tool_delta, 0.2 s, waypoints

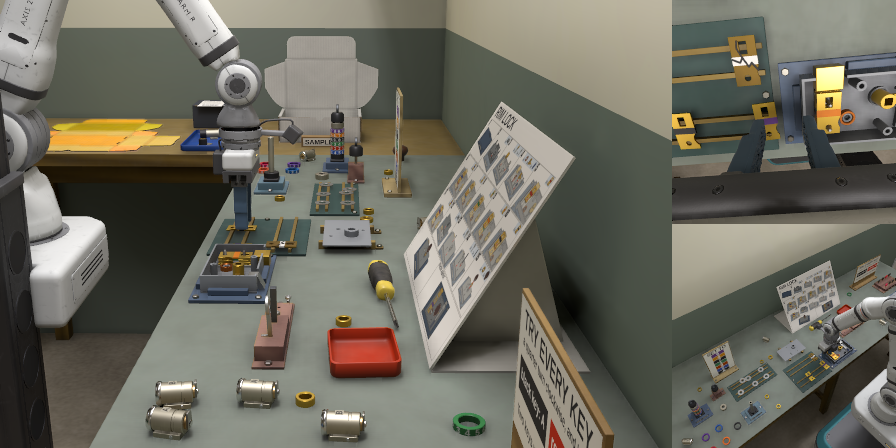R -154 380 1281, 0 100 -1, -1 -1 -100, 36. Base. Camera 452, 0 29 96, 100 0 0

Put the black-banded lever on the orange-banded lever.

R495439498500500501500 B500500500
